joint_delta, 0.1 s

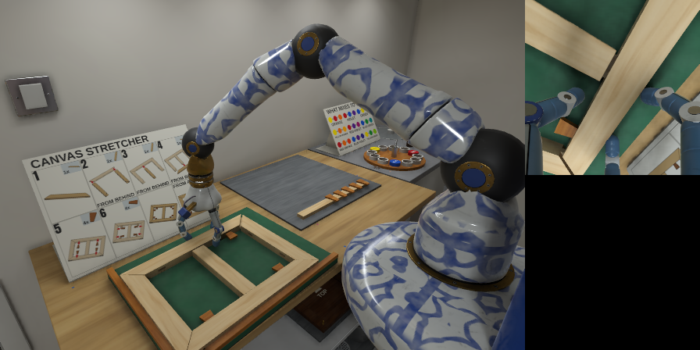R joints -4 57 25 82 -29 46 37, 576 195 838, 1 2 -100, 100 3 2, 72, tips 0 -44 147, 38 22 147, -38 22 147. Torso joints 571. Base. Camera -52 533 1325, 69 -59 -42, -66 -75 -2

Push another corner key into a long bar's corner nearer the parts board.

R500493499514500493505501t500500500i500500500m500500500 B500500500
